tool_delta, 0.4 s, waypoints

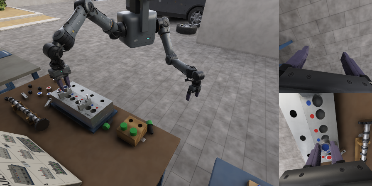R -419 495 695, -1 100 0, -56 0 -83, 29. L 457 794 978, 0 100 0, 86 0 50, 94. Base. Camera 1526, 1 61 79, 100 -1 0

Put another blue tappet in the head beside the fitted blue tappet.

R499500536500500500471 L501500500500500500500 B500500500
